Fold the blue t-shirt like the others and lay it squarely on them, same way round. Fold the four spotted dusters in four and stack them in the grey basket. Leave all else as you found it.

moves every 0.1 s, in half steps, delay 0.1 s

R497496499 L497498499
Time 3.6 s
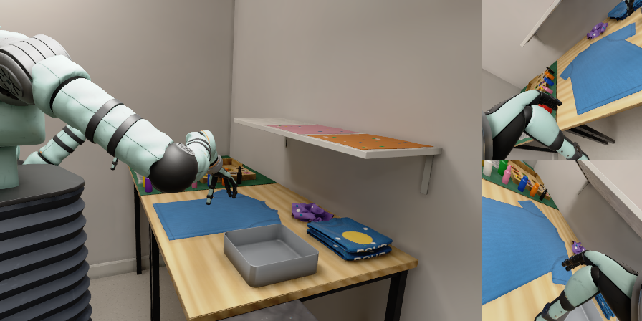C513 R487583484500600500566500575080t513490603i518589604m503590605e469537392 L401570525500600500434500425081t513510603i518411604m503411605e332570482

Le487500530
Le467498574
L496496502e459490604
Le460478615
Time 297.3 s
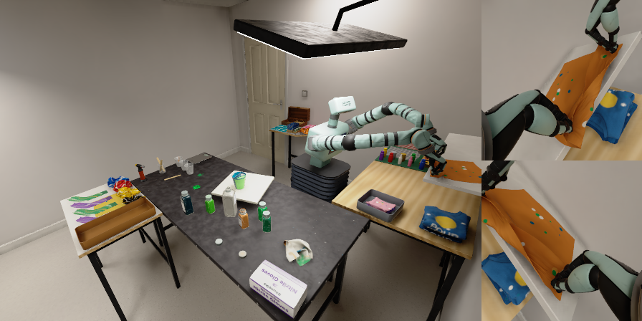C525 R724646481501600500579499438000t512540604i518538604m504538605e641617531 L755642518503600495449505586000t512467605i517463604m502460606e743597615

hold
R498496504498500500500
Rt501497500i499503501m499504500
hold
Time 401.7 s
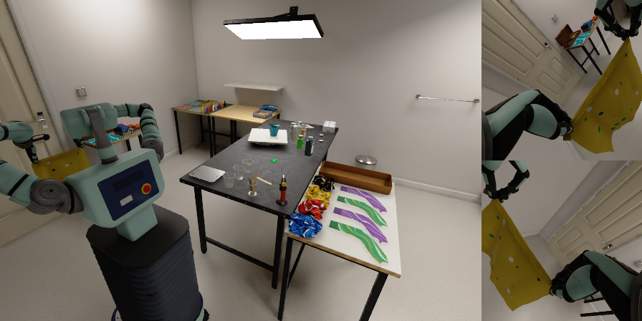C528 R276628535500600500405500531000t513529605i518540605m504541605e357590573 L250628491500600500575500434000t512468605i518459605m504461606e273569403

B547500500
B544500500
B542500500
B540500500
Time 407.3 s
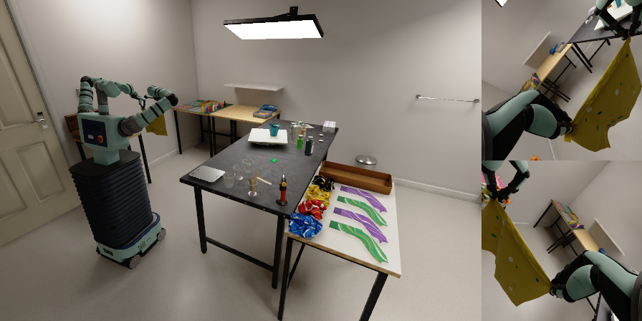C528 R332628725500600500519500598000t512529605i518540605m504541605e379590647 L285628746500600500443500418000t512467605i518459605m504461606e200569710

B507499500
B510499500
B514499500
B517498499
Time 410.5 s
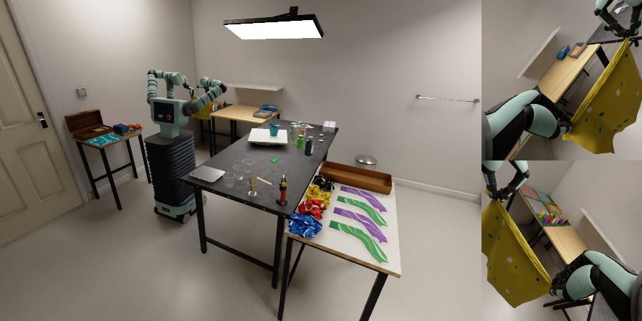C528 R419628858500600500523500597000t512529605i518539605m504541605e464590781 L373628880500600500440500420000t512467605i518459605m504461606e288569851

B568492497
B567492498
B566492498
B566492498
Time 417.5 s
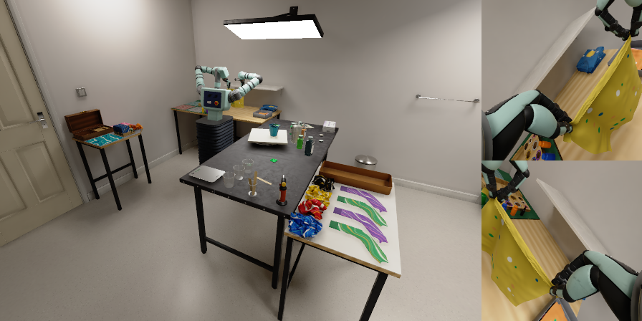C528 R506628981500600500527500596000t512529605i518539605m504541605e550589902 L462628999500600500437500422000t512467605i518459605m504461606e374570978

R476496490 L474496490 B509492498
R476498490 L472496489 B510492498
R472498489 L470498489 B510491498
R470496489500498500500 L468498489500498500500 B511491497
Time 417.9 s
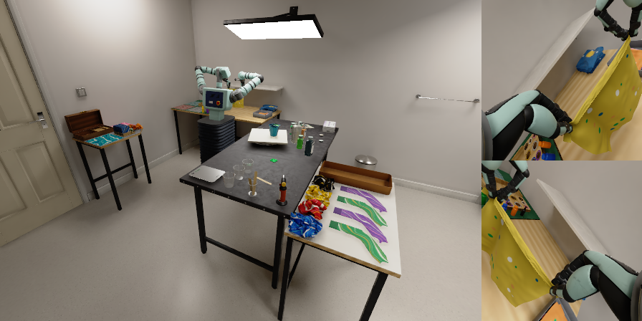C528 R506628981500600500527500596000t512529605i518539605m504541605e553587905 L462628999500600500436500423000t512467605i518459605m504461606e373571979

R468496487 L466496486 B511490497
R468498489 L466496486 B512490497
R468498489 L466498486 B512490497
R466496488500498500500 L466498488 B512490497
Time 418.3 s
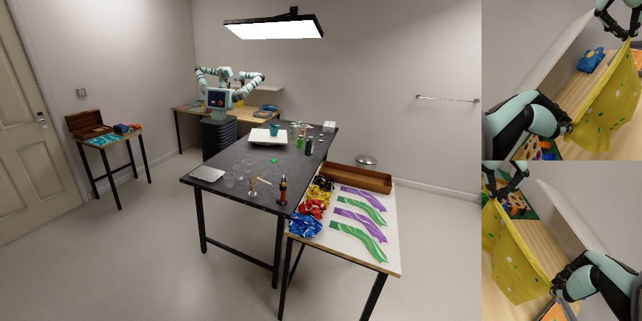C528 R507628981500600500527500596000t512529605i518539605m504541605e557584909 L462628999501600500436501423000t512467605i518459605m504461606e372573980

R464496488 L464498488500498502500 B512489497
R464496486 L462496485 B513489497
R467498484 L464496486 B513489497
R468498487500498502500 L466496486 B512489497
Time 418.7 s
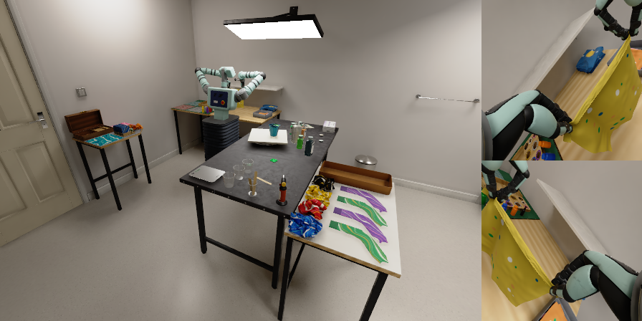C528 R507628980500600500527500596000t512529605i518539605m504541605e560581913 L462628999500600500436500423000t512467605i518459605m504461606e372576982

R468498489 L466498486500498500500 B512489498
R466498486 L464498486 B512490498
R468496487 L466496486 B512490497
R468496489500498500500 L468496489 B511490497
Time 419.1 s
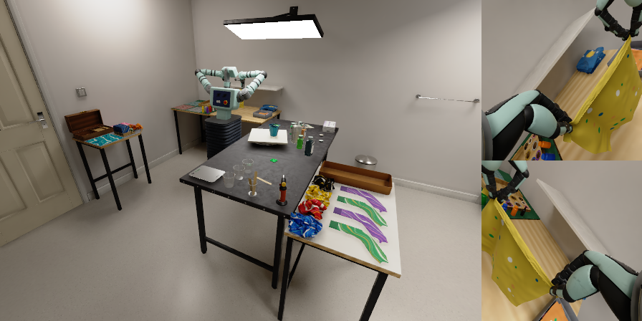C528 R507628980500600500527500596000t512529605i518539605m504541605e563579916 L462628999501600500436501423000t512467605i518459605m504461606e372582983

R472498489 L470496489 B511491497
R474498488 L472498488 B510492498
R474498488 L472498488500498502500 B509492498
R474496490 L474496488 B509492498
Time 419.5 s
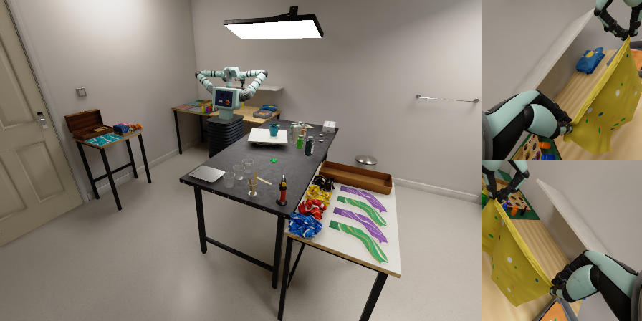C528 R507628980500600500527500596000t512529605i518539605m504541605e565576920 L462628999500600500437500423000t512467605i518459605m504461606e372587984

R478496489500498500500 L478496489 B508493498
R483498492 L481498492500500500500 B507494498
R483498492 L481496492 B507494498
R485496493 L483496492 B506495499
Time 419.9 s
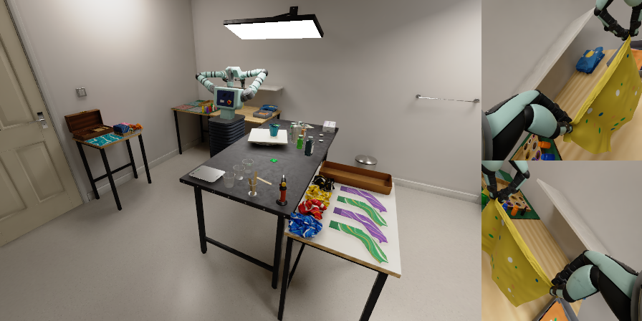C528 R507628980500600500527500596000t512529605i518539605m504541605e566574922 L462628999500600500436500423000t512467605i518459605m504461606e373592985

R489496493 L489496493 B504496499
R491496494 L489496493 B503497499
R494498492 L491496494 B503498499
R497498495 L495498495
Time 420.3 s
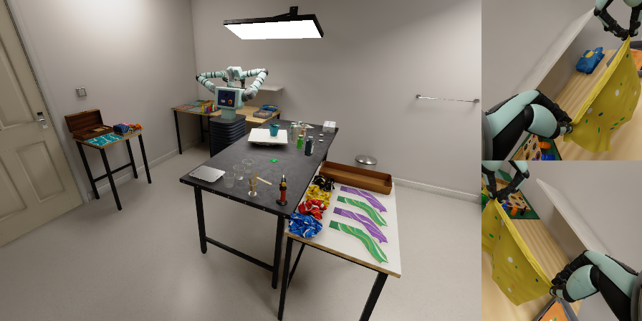C528 R507628980500600500528500596000t512529605i518539605m504541605e567573923 L462628999500600500436500423000t512467605i518459605m504461606e373595985

L498498498
hold
hold
hold
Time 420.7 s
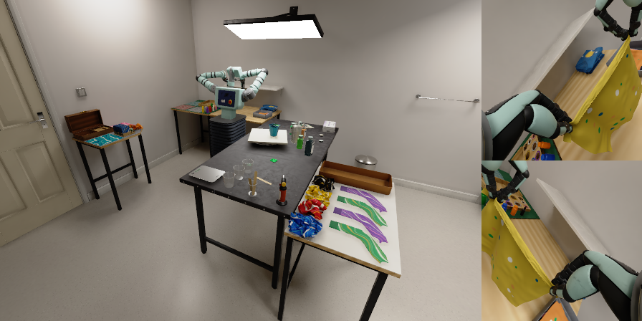C528 R507628980500600500528500596000t512529605i518539605m504541605e567574923 L462628999500600500436500423000t512467605i518459605m504461606e373595985

hold
hold
hold
hold
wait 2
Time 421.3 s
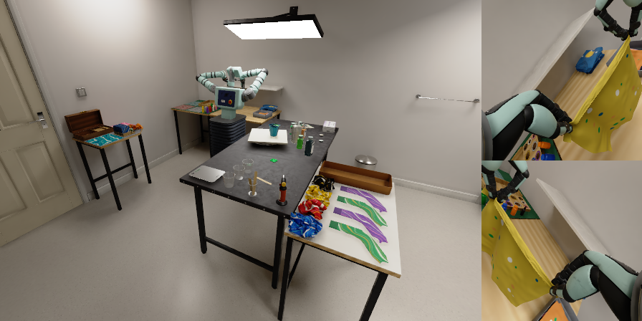C528 R507628980500600500528500596000t512529605i518539605m504541605e567574923 L462628999500600500436500423000t512467605i518459605m504461606e373595985

hold
R502502498 L502502498
R504508499 L506508501500502500500
R510516502498500502500 L509520506498506502500
R513526505 L512530509497508503500
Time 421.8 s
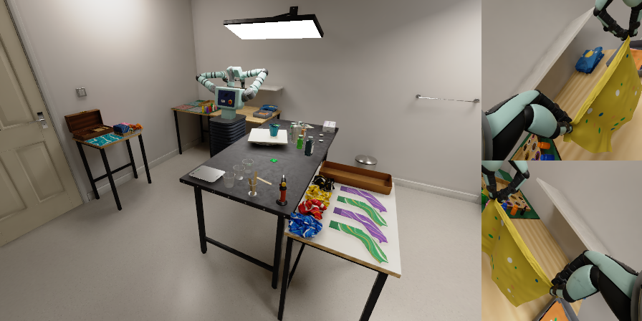C528 R507630981500600500528500596000t512529605i518539605m504541605e567575924 L463630999500600500435500424000t512467605i518459605m504461606e374594986

R517534508496500501500 L515538514497510503500e513502517
R518538510 L517542516498512502500
R519540515496500501500 L516544518498512502500
R519540515 L516542518499512504500
